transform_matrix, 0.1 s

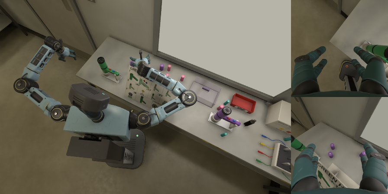R 536 -160 1130, 79 21 -58, 26 -97 0, 112, tips 19 -66 131, 19 66 131, -19 65 131, -19 -66 131. L 543 394 1089, 27 8 -96, 26 -96 0, 66, tips 19 42 131, 19 -41 131, -19 -41 131, -19 41 131. Base. Camera -142 -283 1997, 40 6 -91, 10 -100 -2
right matrix: 0.559 0.261 0.787 0.536 0.150 -0.965 0.213 -0.160 0.815 -0.001 -0.579 1.130; gripper: 0.112; thumb: 0.019 -0.066 0.131; index: 0.019 0.066 0.131; middle: -0.019 0.065 0.131; ring: -0.019 -0.066 0.131
left matrix: 0.925 0.263 0.274 0.543 0.251 -0.965 0.079 0.394 0.286 -0.004 -0.958 1.089; gripper: 0.066; thumb: 0.019 0.042 0.131; index: 0.019 -0.041 0.131; middle: -0.019 -0.041 0.131; ring: -0.019 0.041 0.131
base: 0.000 0.000 0.000

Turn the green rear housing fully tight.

right matrix: 0.576 0.124 0.808 0.540 0.071 -0.992 0.101 -0.232 0.815 -0.001 -0.580 1.125; thumb: 0.019 -0.065 0.131
left matrix: 0.945 0.263 0.195 0.559 0.258 -0.965 0.049 0.327 0.201 0.004 -0.980 1.081; gripper: 0.068; index: 0.019 -0.042 0.131; middle: -0.019 -0.042 0.131; ring: -0.019 0.042 0.131
